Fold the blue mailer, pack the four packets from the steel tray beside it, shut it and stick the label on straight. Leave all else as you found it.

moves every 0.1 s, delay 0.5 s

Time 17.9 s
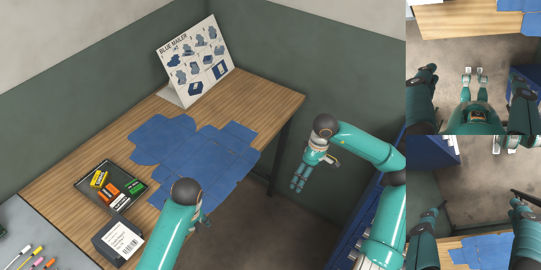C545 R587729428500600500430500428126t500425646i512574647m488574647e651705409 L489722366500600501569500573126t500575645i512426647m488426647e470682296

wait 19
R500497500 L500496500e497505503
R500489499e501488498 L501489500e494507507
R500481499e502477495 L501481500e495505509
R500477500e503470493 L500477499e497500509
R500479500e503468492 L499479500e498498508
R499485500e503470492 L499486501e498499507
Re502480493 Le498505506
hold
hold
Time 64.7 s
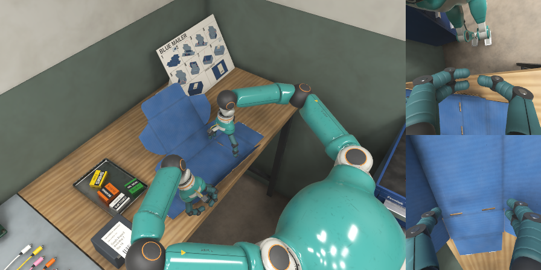C545 R521752486500600500431500572119t500431645i512568646m488568646e593705504 L501746406542591504436533431012t500515629i512486631m488486631e468686328

R500519498 L497522503
R500525498e500507501 L497526504
R500522498e501505501 L495524506501500501500
R500513499500499500500e501506501 L488515515504499504500
Rt500501501 L480506525506499507500
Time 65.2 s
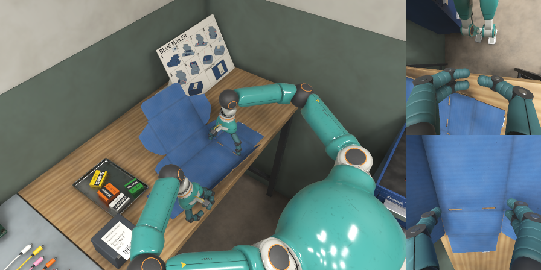C545 R522752486500600500426500568119t500431645i512568647m488568646e593705504 L500747405541591509443533425012t500515629i512486631m488486631e469686326

L476501532508500509500
L478501534508500509500
Rt500501501 L486501535506500507500
Rt500501501m500500501 L494501538505500505500
L501501539504500504500e501494533
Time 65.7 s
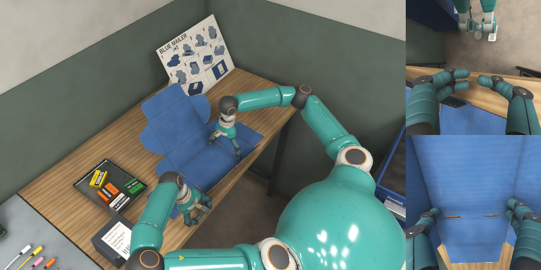C545 R522759486500600499426501568121t500431645i512568646m488568646e593707505 L497758408539591511442534425012t500515629i512486631m488486631e467687330

Ri500500501 L507500536503499503500
L515499528501499502500
Rt500502501 L516500518i500499500
Rm500501500 L494501508500498501500
L469501500501496501500
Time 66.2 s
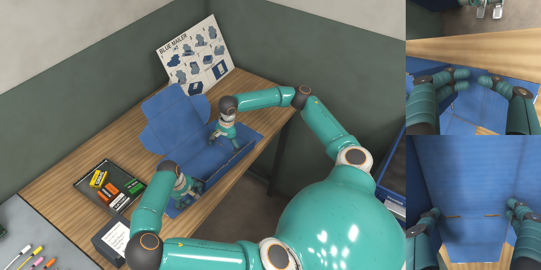C545 R522759486501600499426501568121t500430645i512568646m488568646e593707505 L488758427526594523437535430012t500515629i512486631m488486631e466687341

L464501491500491500500i500499500e498502482
L474500486500485500500e500498479
L482500485500482500500e501497478
Ri500500499 L483500484499482500500
L482500486497482501500
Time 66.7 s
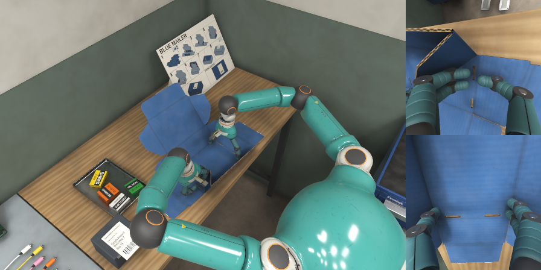C545 R522759486500600499426501568120t500430645i512568647m488568647e593708505 L491758439523594525437534430012t500515629i512487630m488486631e467685353

L483499489495483502500
Rt500502501 L483498493492485502500
L481497496490486502500
L481498500488487502500
L483497502488489503500
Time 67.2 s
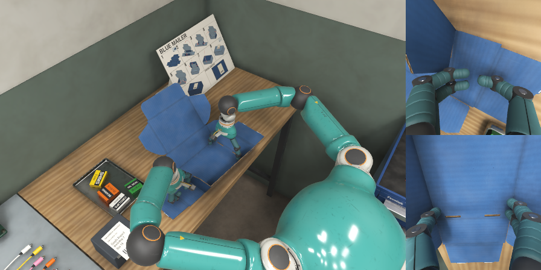C545 R522759486500600499426501568120t500430645i512568647m488568647e593708505 L476758431514594530461534414012t500515629i512486631m488486631e466685341

L490498502492493502500e504492517
hold
hold
Rt500503502 L499500501
L497500502499499500500
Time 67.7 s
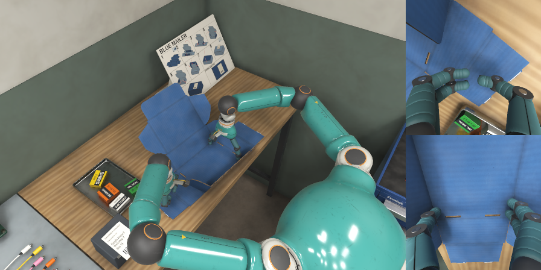C545 R522759486501600499426501568121t500431645i512568646m488568647e593708505 L467757428504599517485517403012t500515629i512486631m488486631e468682347

Rt500503501 L490499505495495501500
L482498509491490501500
L473498519491486501500
Ri500500501 L468500528494484501500
Ri500499501 L469501536497484501500e508509545
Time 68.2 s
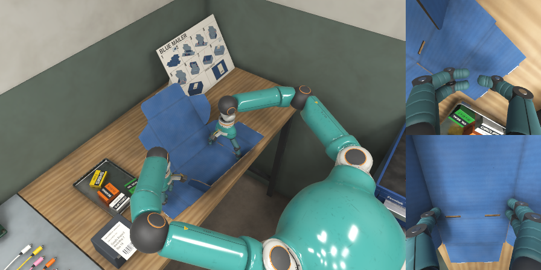C545 R522759486501600499426501568121t500431646i512568646m488568647e593708505 L465756428503599512489512401012t500515629i512486631m488486631e468681349

L475501539499486500500e510512545
L494501536501493500500e510509535
L511502529502501501500
Rm500500499 L518502513504508501500
L517502498506514500500
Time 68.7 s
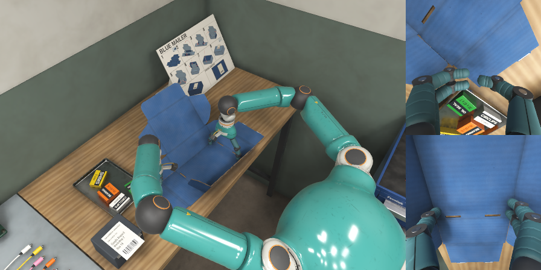C545 R522759486501600499426501568121t500431645i512569646m488568647e593708505 L453755437500600500511500401012t500515629i512486631m488486631e471683369

L517502489506517500500
L516502487506518500500
L516502490507518499500
Rm500500501 L516502493507518499500e495497478
L517502497506518498500
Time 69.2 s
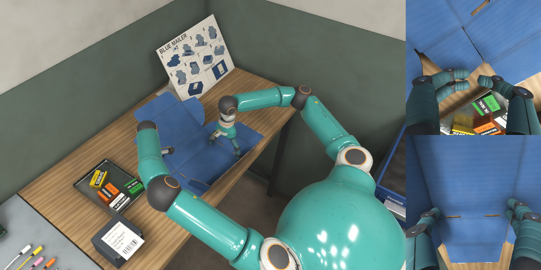C545 R522759486501600499426501568121t500430645i512568647m488568646e593708505 L454756450500600503513503401012t500515629i512486630m488487630e472685376

Ri500498500 L519502501506518497500
Ri500498501 L518504504506517497500
L518503506506518497500
Ri500498501 L518503508506518497500
Rt500504502 L516502511506518497500
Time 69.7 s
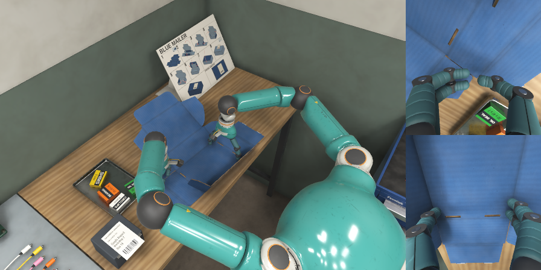C545 R522759486501600499426501568121t500431645i512569646m488568646e593708505 L462757445503599514483514403012t500515629i512486630m488486631e469683365

L513503518506517496500e500507512
L511503519505516496500e500510516
Rt500504501 L509502493503510498500e496506493
Ri500497501 L507501466501504499500e494497466
R501513499m500500501 L504500470
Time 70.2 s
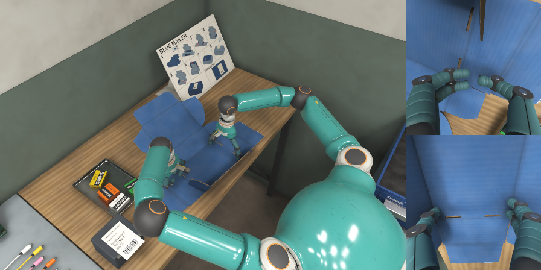C545 R522759486501600499426501568121t500431645i512569647m488568646e593708505 L473757447513596523453526416012t500515629i512486630m488486631e467686361

hold
hold
Rm500499500
hold
Rm500499500
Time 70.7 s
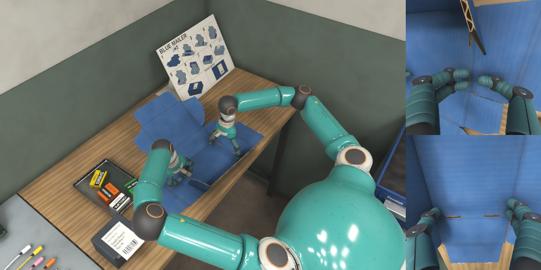C545 R522759486501600499426501568121t500431645i512568647m488568647e593708505 L479758446523594525436534431012t500515629i512486630m488486631e466689358

Ri500497500 L498501501
hold
hold
Rt500504502i500497501
hold
hold
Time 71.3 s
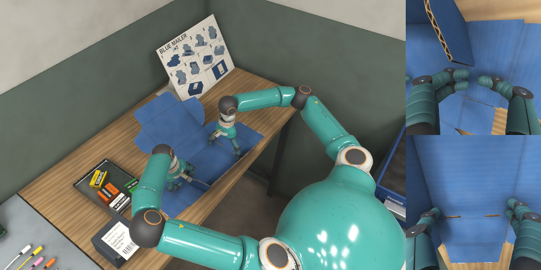C545 R522759486501600499426501567121t500431645i512568647m488568647e593707505 L480758443523594525436534431012t500515629i512486630m488486631e465688356

L491494484499500501500t500508500i500492500m500491500
L482489467498500502500t500514502i500486500m500486500
L473490461496500503500
Rt500505501 L469496464495500504500e501498473
L469503468495500504500t500503500e501500478
L472508471495500504500e501501482
L482507483t500500498
